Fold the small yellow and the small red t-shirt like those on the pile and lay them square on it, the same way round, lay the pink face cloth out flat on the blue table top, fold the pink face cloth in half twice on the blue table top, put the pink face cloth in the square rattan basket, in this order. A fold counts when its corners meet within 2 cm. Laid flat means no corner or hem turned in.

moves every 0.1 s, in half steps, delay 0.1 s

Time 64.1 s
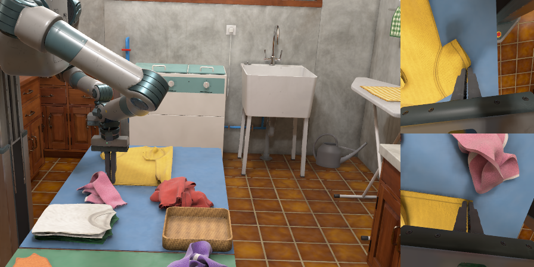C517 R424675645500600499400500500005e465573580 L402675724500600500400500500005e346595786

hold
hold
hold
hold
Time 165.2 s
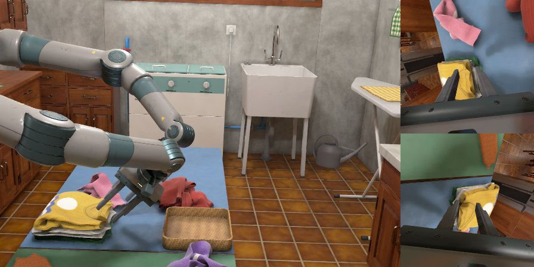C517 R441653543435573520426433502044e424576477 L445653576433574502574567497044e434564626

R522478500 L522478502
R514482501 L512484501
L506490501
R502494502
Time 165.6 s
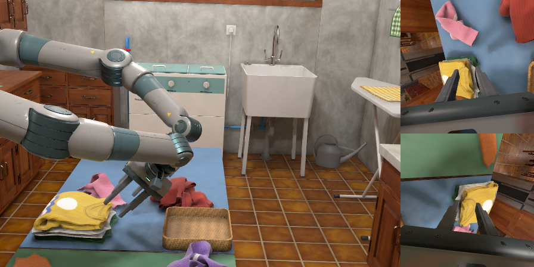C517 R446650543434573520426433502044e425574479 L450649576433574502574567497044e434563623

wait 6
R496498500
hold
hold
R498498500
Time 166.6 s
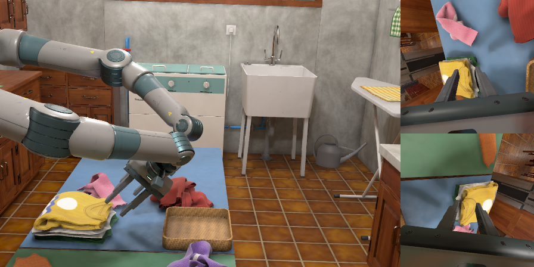C517 R446649543435573520426433502044e426574480 L451649576433574502574567497044e434563623

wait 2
R498494500 L496494502
R496484500e503486510 L496484502e499492488
R496466500e503468510 L496466500e499474488
R496446500e503452508 L496448500e499458490
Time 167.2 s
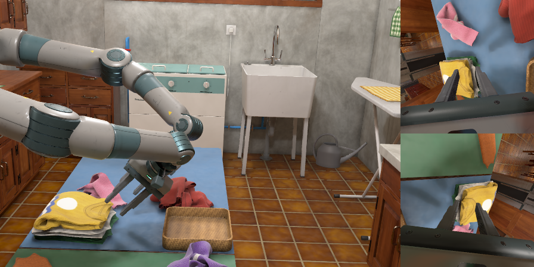C517 R447648543434573520426433502044e426573480 L451648576433574502574567497044e434563623

R496434500e503446506 L496434500e499448494
R496436500e503446508 L496434502e499448494
R498436502e503446508 L498436502e497450492
R498444502e501450510 L498444502e499456490
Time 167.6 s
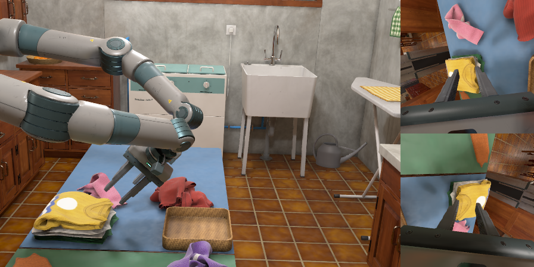C517 R446638542435573520426433502044e426565479 L450638576433574502574567497044e434554623

R498444502e501452510 L498446502e499456490
R498446502e501452510 L496446500e499456490
R496448500e501454510 L496448500e499458490
R496450500e501454512 L496450500e497460488
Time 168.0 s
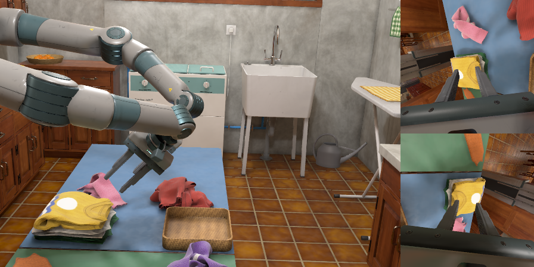C517 R447630543435573520426433502044e426556479 L451630576433574502574567497044e434546623

R496460500e501458514 L496458502e496466484
R498474500
hold
hold
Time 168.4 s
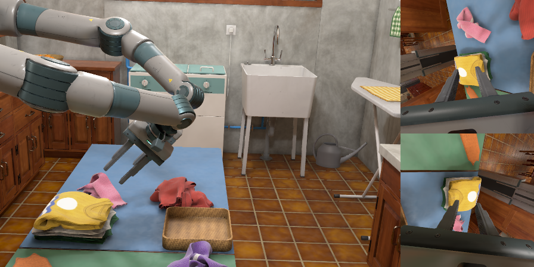C517 R446624543435573520426433502044e426549480 L451624576433574502574567497044e434539623

hold
hold
hold
R496496502 B500501500
B500507500
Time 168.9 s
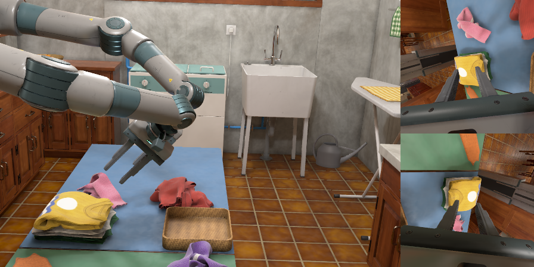C517 R447624542435573520426433502044e426549480 L451624576433574502574567497044e434538623

B500519501
B500532501
B500544502
B500554503
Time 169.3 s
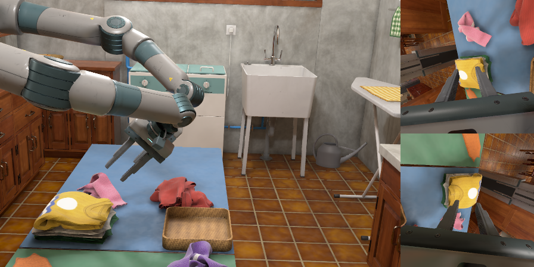C517 R447624549435573520426433502044e426549488 L451624583433574503574567498044e434538631

B500560503
B500562503
B500560503
B500556502
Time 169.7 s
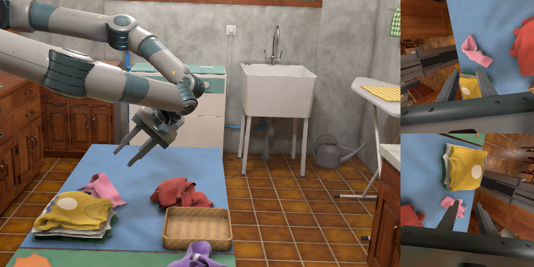C517 R447624577434573519426433502044e427549514 L451624611433574501574567498044e434538657

B500549502
B499540502
B499528502
B500515501
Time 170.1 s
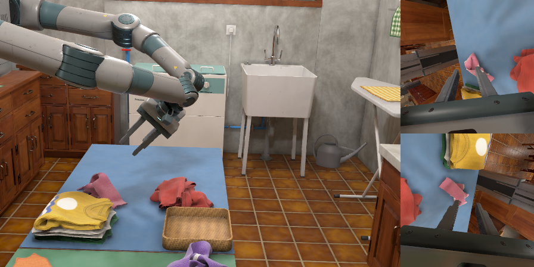C517 R447624600434573518426433501044e428549536 L451624634433574501574567498044e433538679

B503505501
B510505500
B519510499
B527516499
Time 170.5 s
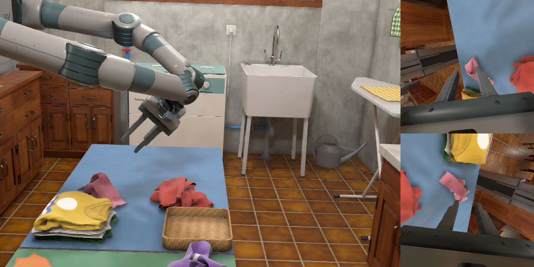C517 R448624603434573518426433501044e429549541 L452624637433574501574567499044e435538683

B534521500
B540525500
B543527499
B543526499
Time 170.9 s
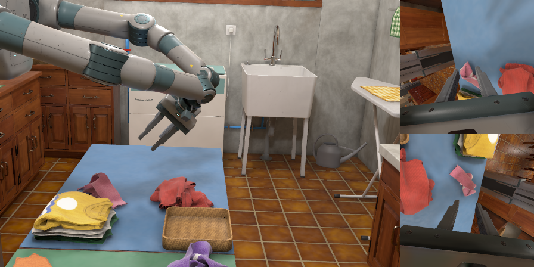C517 R463624613434573518426433501044e444549550 L467624647433574501574567499044e449538692

B541525499
B537522499
B532519500
L494496501 B525515500
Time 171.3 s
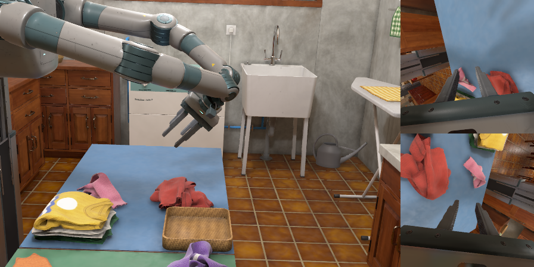C517 R481624623434573519426433501044e461549559 L485624656433574501574567498044e467538703

B516511500
B507505500
hold
hold
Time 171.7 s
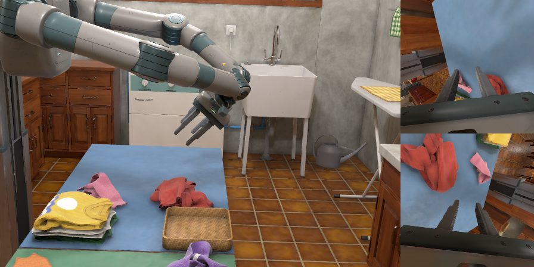C517 R489624628434573518426433501044e469548564 L493624662433574501574567498044e475538708

hold
hold
hold
hold
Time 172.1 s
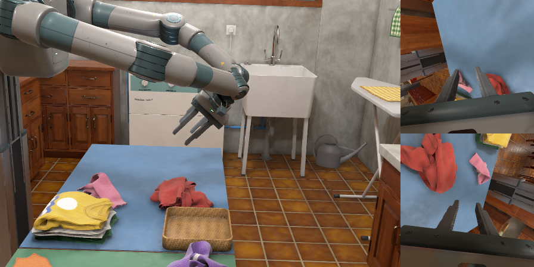C517 R488624627434573519426433501044e468549564 L492624661433574501574567498044e475538707

hold
hold
hold
hold
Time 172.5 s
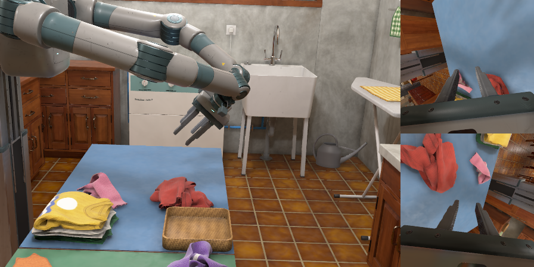C517 R489624628434573519426433501044e469549564 L492624661433574501574567498044e475538707

hold
hold
hold
L494496505498502498500
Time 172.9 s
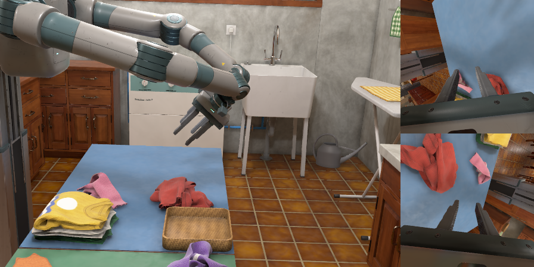C517 R489624627434573519426433501044e469549564 L492624661433574501574567498044e475538707

R498500498498504498500 L495496509495506494500
R500502496496508496500 L493496515491514491500
R501506492493512495500 L492496521487520487503
R503508490493514493500 L490494525482526482500
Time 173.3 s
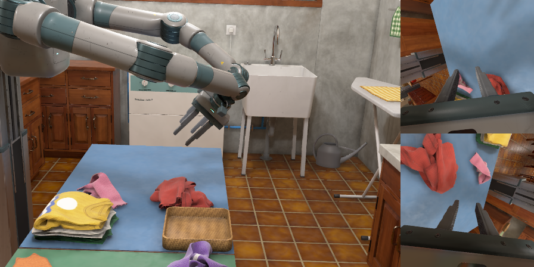C517 R489624627435574519425433503044e468548563 L492624662435576502575565495044e475536709

R505510487491516493500 L491494531478530478500
R505510487491518491500 L489492533476534476500
R505510487489520491500 L489492533476536476500
R507510485489520491500 L489492533476536476500
